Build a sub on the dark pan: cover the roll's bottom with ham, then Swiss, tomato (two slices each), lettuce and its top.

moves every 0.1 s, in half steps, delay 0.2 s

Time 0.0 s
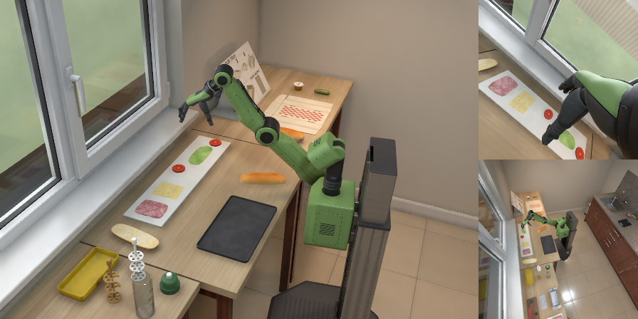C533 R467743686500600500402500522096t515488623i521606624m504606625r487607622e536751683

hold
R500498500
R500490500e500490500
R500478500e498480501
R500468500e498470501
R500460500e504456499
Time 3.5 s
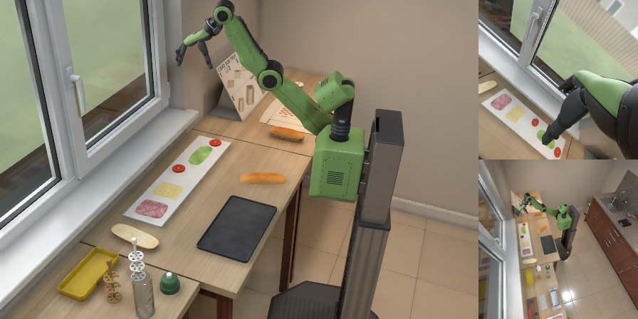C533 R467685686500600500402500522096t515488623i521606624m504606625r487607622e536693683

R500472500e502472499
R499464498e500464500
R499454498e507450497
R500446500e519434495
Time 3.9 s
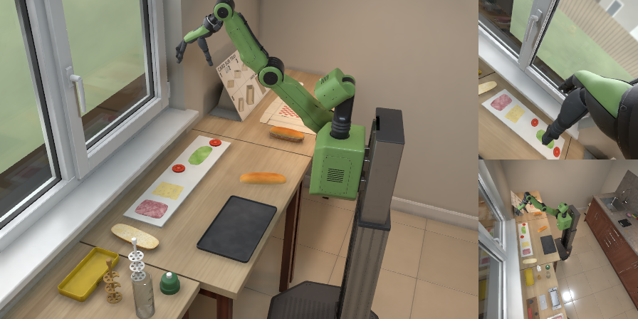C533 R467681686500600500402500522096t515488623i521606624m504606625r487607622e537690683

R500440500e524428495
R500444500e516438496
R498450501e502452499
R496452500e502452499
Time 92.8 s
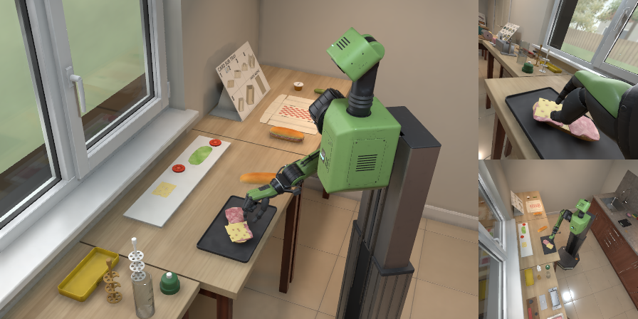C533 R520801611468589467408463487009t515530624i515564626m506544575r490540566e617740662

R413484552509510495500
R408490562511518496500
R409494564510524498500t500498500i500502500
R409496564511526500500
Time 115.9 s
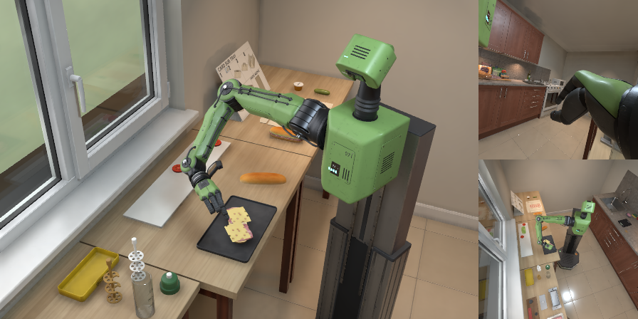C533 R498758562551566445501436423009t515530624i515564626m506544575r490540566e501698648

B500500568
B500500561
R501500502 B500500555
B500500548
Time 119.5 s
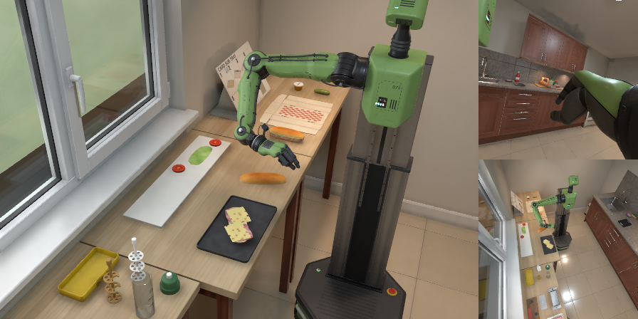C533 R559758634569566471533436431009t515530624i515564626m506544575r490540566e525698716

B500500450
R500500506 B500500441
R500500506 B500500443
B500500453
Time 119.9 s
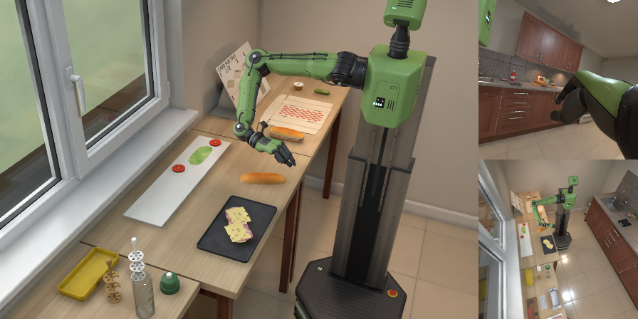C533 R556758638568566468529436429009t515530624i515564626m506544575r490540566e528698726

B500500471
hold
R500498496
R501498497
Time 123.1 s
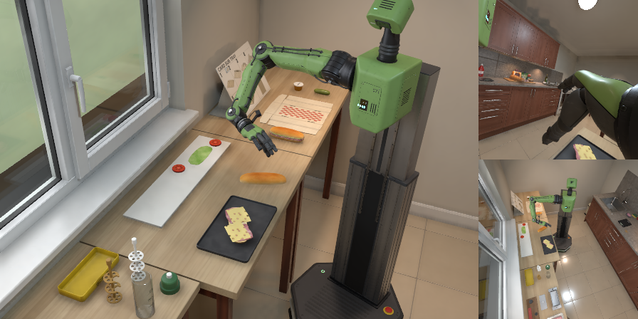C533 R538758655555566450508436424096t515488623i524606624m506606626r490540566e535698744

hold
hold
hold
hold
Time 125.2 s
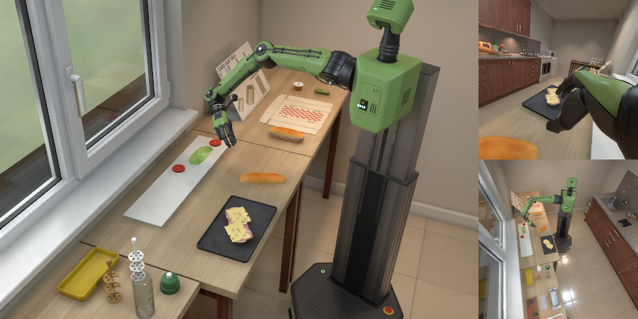C533 R501774701541581458479464409066t515507625i524588626m506588625r490540566e537699746

R460526588508538510500
R464526586510538509500
R467526583512536508500
R468526580512536510500
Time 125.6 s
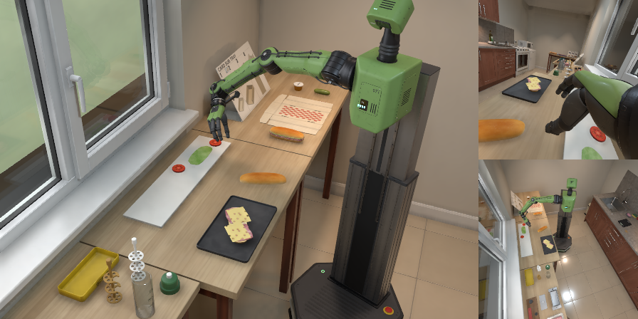C533 R493779718527584453459466415069t515505625i524589626m506589625r490540566e543707749

R470526580514536510500
R476528577517534506500
R479530576521532505500
R487534573526530501500
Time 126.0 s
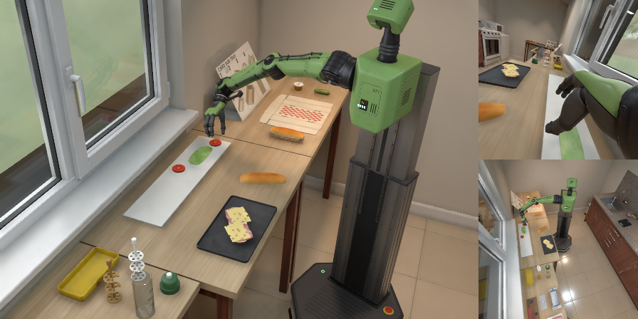C533 R485785738507590456438469427069t515505625i524589626m506589625r490540566e547713750

R493536573529528498500
R499538565530526495500
R504542556529522493500
R506548545530520495500
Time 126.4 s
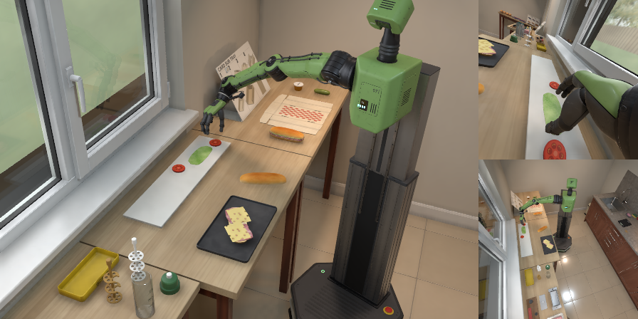C533 R482792754499596471424481438069t515505625i524589626m506589625r490540566e549714751

R506550534529520498500
R506546521523518500500
R506538511517514500500
R506524504509508501500
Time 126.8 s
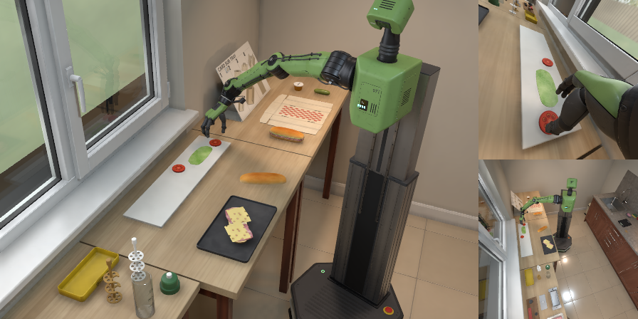C533 R483801764499599489416494447069t515505625i524589626m506589625r490540566e551713753

hold
hold
hold
hold
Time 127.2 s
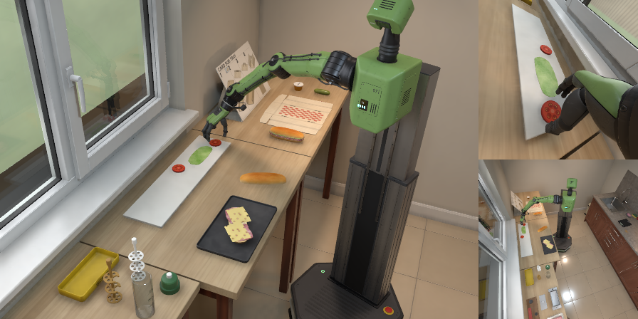C533 R484808766499600499411499454069t515505625i524589626m506589625r490540566e553713754

R498506501500510500500
R497516503500520500500
R497520503500524500500
R497520503500524500500
R499520503500526500500
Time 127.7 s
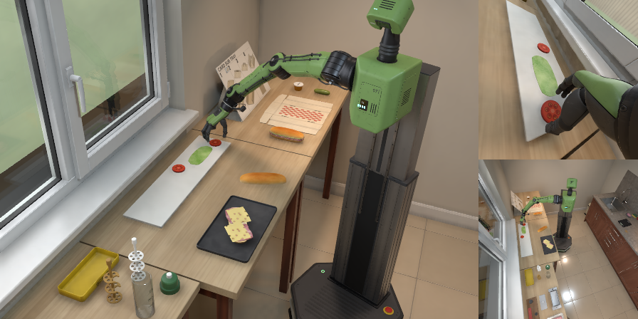C533 R483809767499600499408499460069t515505625i524589626m506589625r490540566e553714754

R500520500500528500500
R499516498500522500500
R500510500500516500500
hold
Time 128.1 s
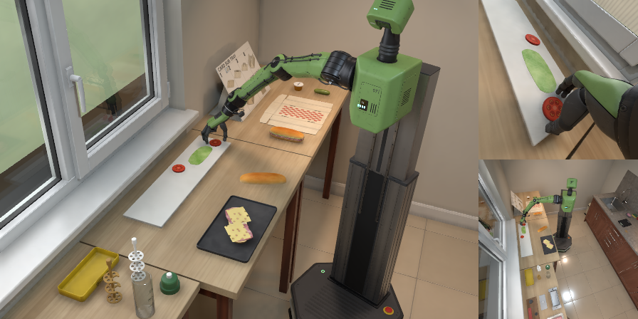C533 R483813767499600499403499478069t515505625i524589626m506589625r490540566e554715754

hold
hold
R500502500t501504500i500497500m500496500
R500500500500498500500i500496500m500495500
Rt501505500i500496500
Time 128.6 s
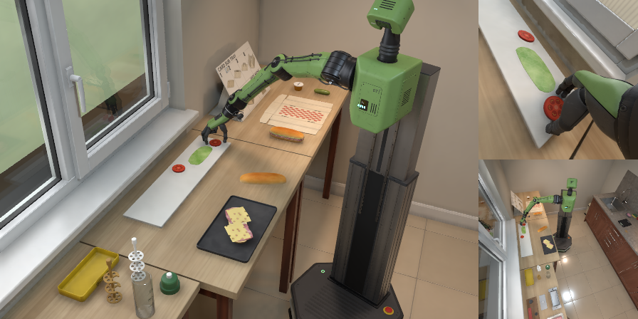C533 R483814767499600499401499485070t514505625i524589626m506589625r490540566e555715755

Rt500505500i500496500m500495500
Rt500504500i500495500m500495500
Rt500504500m500495500
Rt500504500i500495500m501495500
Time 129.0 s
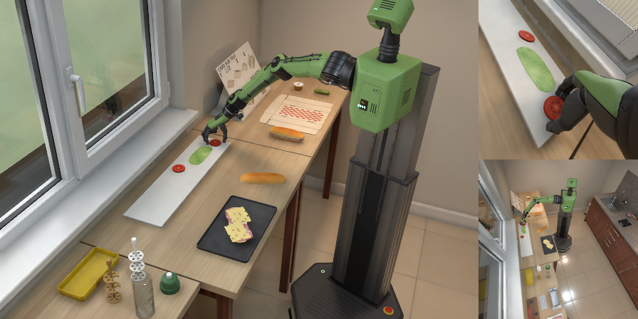C533 R483814767499600499401499484061t515508624i524584626m506583625r490540566e555715755

Rt500504500i500495500m501495500
R500500500501498502500t500505500i500495500m500495500
R500500500501496502500t500499500i500495500m500501500
R500498500500494500500t500503500i500499500m500499500r500500499
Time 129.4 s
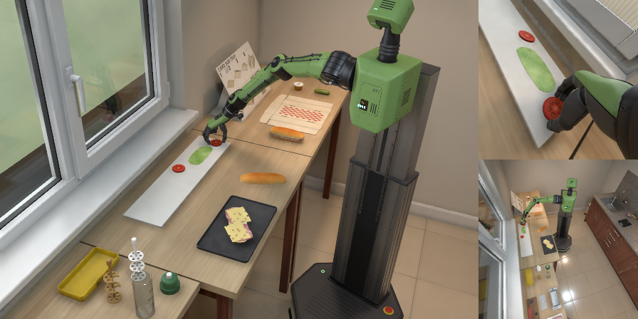C533 R483814767499600499401499484053t515511624i524579626m506578625r490540566e555715755

R500496500500494500500r500500498
R500492500500490500500t500505500m500498500
R499488498500484500500i500498500r500500498
R500482500500480500500
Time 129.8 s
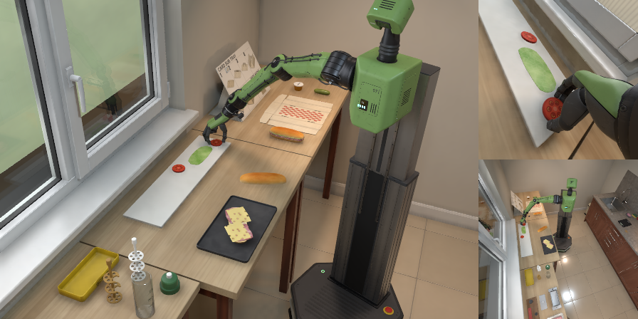C533 R483814767499600500402499481051t515510625i524577626m507577625r490540565e555716754

R500476500500474500500
R500468500500468500500m500498499
R500460500500462500500
R500454500500462500500
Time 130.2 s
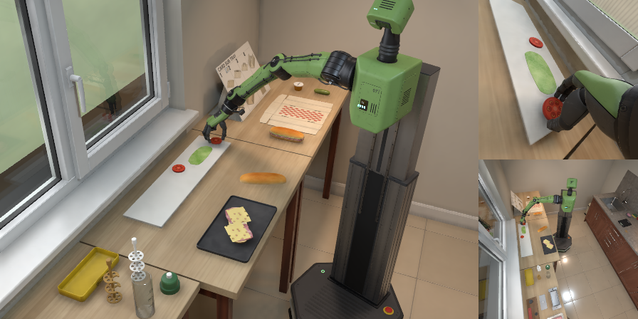C533 R483810767499600499406499467050t515512625i524577626m507577626r490540563e553714754

R502456499500466500500
R502472499500480500500
hold
hold
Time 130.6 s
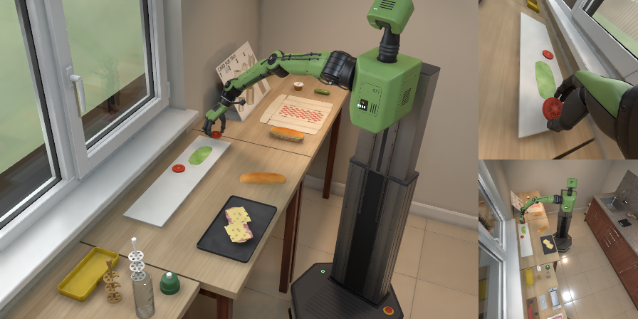C533 R483802767499600499417499444050t515512625i524577626m507576625r490540563e550711753

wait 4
R502500499500500500500
hold
hold
hold
R489498472499500498500
R478498442500498494500
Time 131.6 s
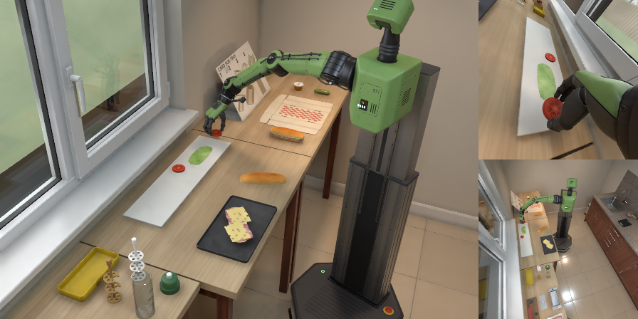C533 R483801767499600499419499441049t515512625i524576626m507576625r490540563e550711753

R470500415500498494500
R471500404500498494500
R475500398500498496500
R478500397501498497500t500504499i499498499m500498500r500501499
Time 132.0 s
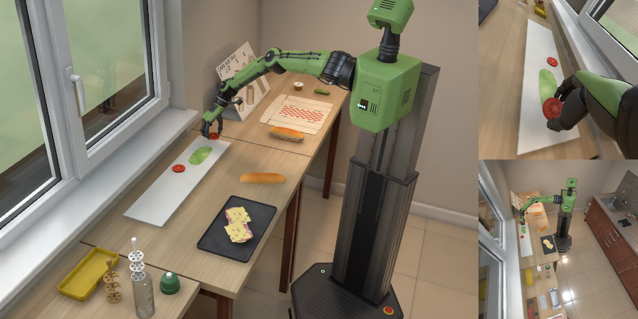C533 R479801757502600499420501440049t515512625i524576626m507576625r490540563e547707752

R487500396499498498500
R491500397
R499500394499498503500
R506500395
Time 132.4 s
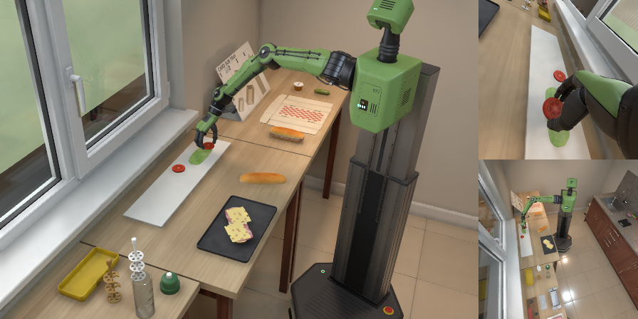C533 R475801739505600499421503439048t515513624i524576625m507576625r490541563e540701748

R515500396500498504500
R524500399498498507500
R536500401496498508500
R546498406496500508500
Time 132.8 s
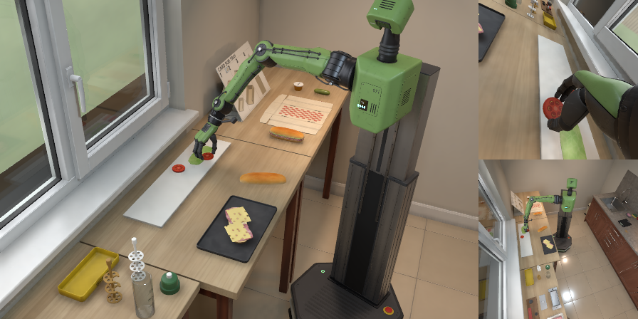C533 R476801715503600499421502438048t515513624i523576625m507576625r490541562e536697745

R556498411497500510500
R565498418497500510500
R571498422496502512500
R575496427496504512500
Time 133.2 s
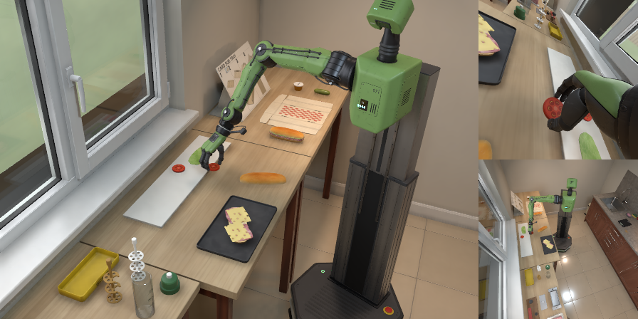C533 R484801695497600498422497438048t515513624i523576625m507575625r490541562e537698745

R576496429495506515500
R572498424497508516500
R560500416497510514500
R544500407498512511500
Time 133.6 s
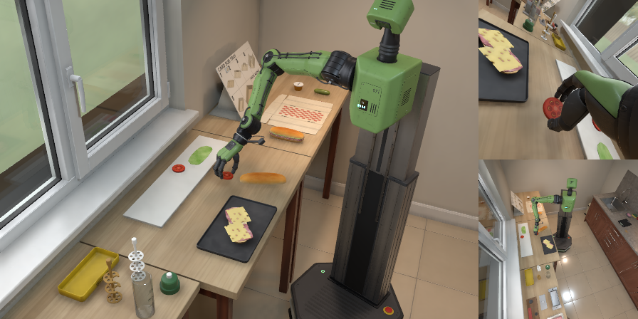C533 R499800679488599496421488440048t515513624i523576625m507575625r490541562e547712751

R528502398500510506500
R517504391502508499500
R507504395502504495500
R504504396502500493500
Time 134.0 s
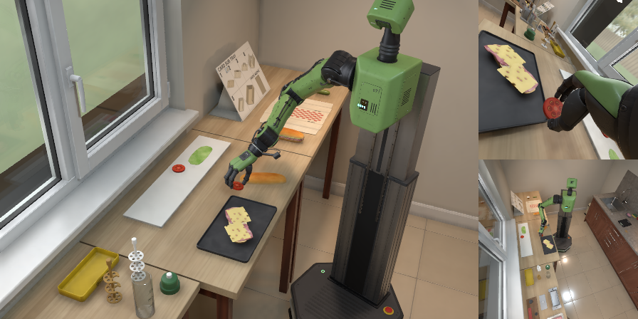C533 R508800661480598496417481447047t515513624i523576625m507575625r490541562e569745742

R502504397501496491500
R501504395500494489500
R501504395500492487500
R499508396500492487500
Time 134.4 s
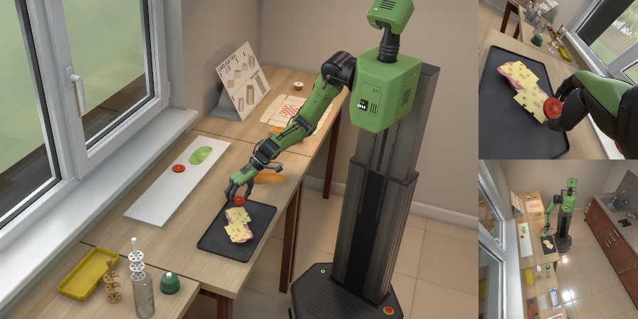C533 R509801639484599498416485448047t515513624i523576625m507575625r490541562e577764715

R500516402500490487500
R501524412500490487500
R504530437502492489500
R507534463505494490500
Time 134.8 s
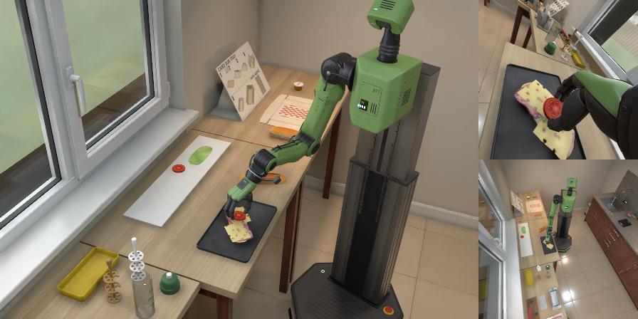C533 R509803617493600497418493443047t515513624i523576625m507575625r490541562e577769690

R507524485
hold
hold
R500498500500500500500
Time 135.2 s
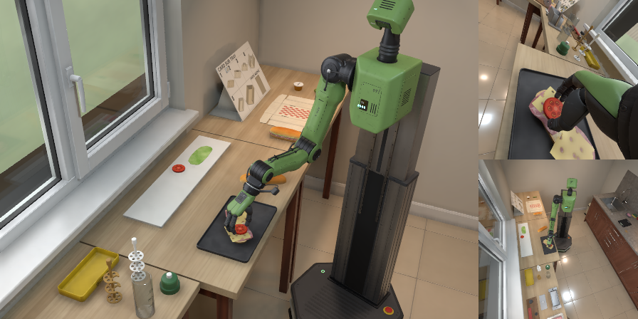C533 R510809608500600500421500439047t515513624i523576625m507575625r490541562e577769679

hold
Rt500502500i501499500
Rt500501500i500499500m500499500
R500498500t500499500i500501500m500501500
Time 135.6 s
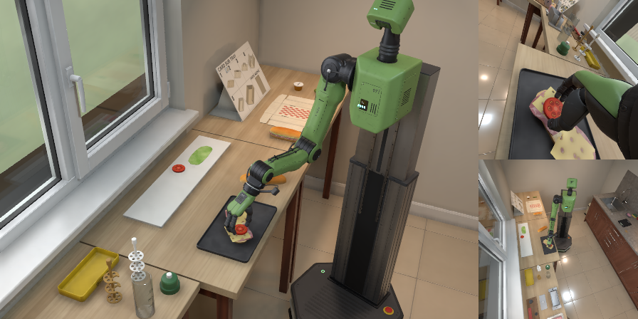C533 R510809608500600500421500439047t515513624i523576625m507575625r490541562e577769679

R500494500t500498500i499503500m500502500
R500488500t500496500i500504500m500504500
R500474500500502500500t500494500i500507500m500509500r500500501
R500460500t500492500i500510500m500512500r500499502
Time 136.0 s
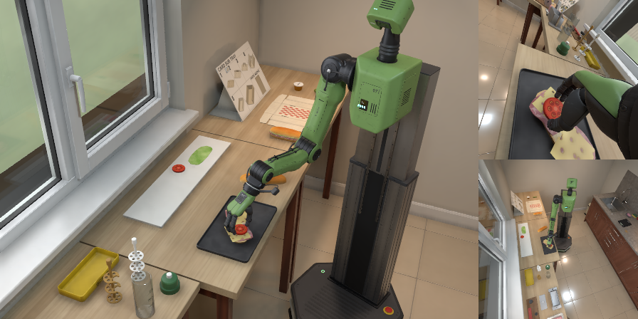C533 R510809608500600500421500439050t515512624i523577625m507576625r490541562e577769679

R500442500500502500500t500495500i500509500r500499503
R500432500500502500500
R500452500
Rr500500501
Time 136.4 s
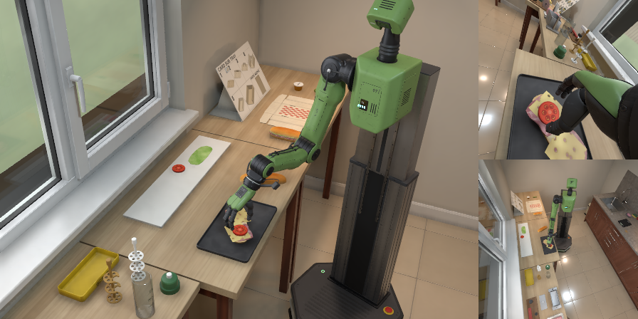C533 R510801608500600500420500440068t515505624i523587625m507588625r490540564e575768679

hold
R500500500
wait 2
B500500505
B500500518
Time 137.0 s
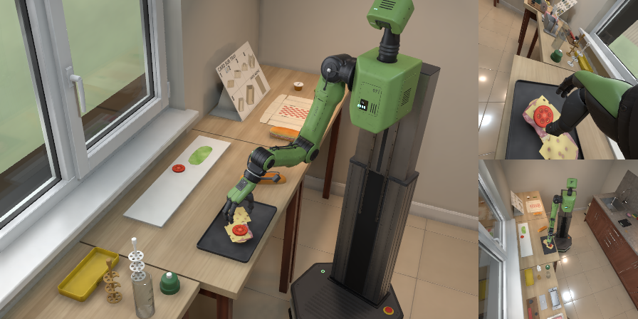C533 R510795608500600500419500441070t515504624i523589625m507589625r490540566e574768678

B500500532
R501500497 B500500536
B500500527
B503500512
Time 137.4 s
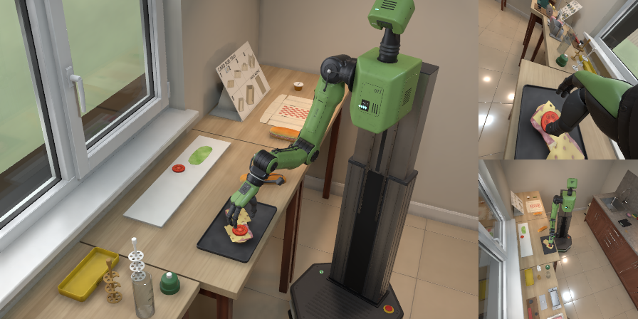C533 R513795603500600500422500437070t515504624i523589625m507589625r490540566e574768675

R500500504 B514500501
B530500498
B544500499
R493506488 B554500500
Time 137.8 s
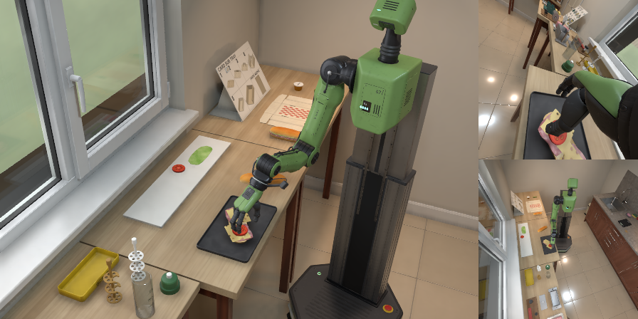C533 R515794595499600499425499434070t515504624i523589625m507589625r490540566e573768670

B557500499
B553500499
B543500500
R505496507500500500500 B528500500
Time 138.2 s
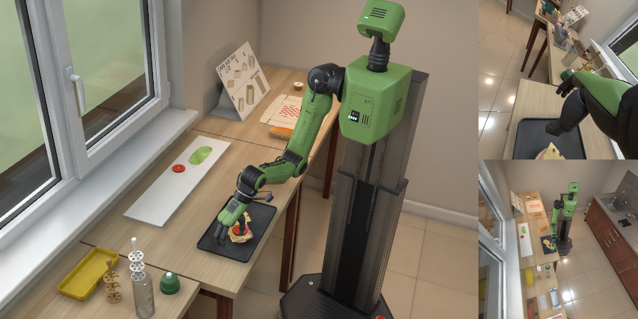C533 R501795575500600500425500434070t515504624i523589625m507589625r490540566e560768654

R504496505 B512500498
B502500489
B499500474
R502498506 B499500456
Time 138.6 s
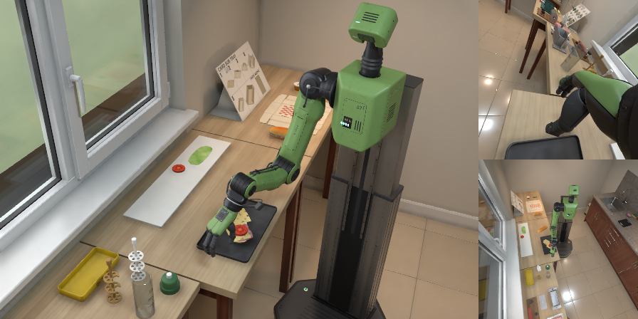C533 R495795568500600500425500434070t515504624i523589625m507589625r490540566e552768643

R496502501500502500500 B499500442
R496502501 B500500433
B500500430
B500500433
